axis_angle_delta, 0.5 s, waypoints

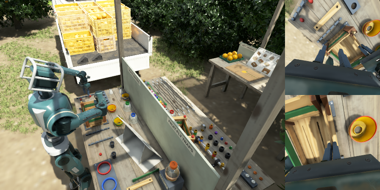R 446 167 94, 3 19 -98, 98 -21 -1, 5. L 387 328 215, 0 0 -100, 37 -93 0, 40. Base. Camera -19 -1171 1297, 47 64 -61, 81 -59 0

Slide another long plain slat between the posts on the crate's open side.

right position: -0.1 0.1 -5.1; rotation: 0.36 -0.93 -0.03 0.1; gripper: 2.2
base: 0.0 0.0 0.0
